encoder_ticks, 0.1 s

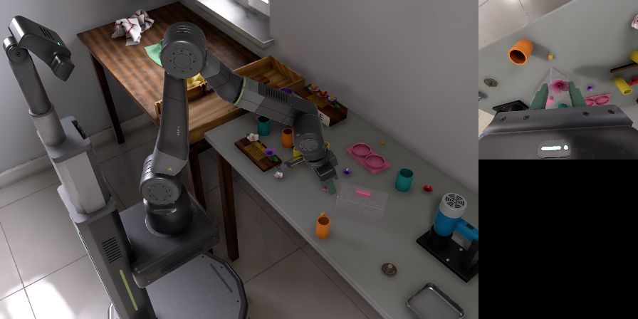R joints 34 23 95 8 43 -22, 439 -304 116, 32 -10 -94, 29 96 0, 40. Torso joints 351. Base. Camera -241 -916 1068, 39 62 -69, 82 -57 -5
2430,2307,3131,2138,2539,1800,40,351,0,0,2048

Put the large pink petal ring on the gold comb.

2337,2265,3211,2062,2491,2012,36,351,0,0,2048
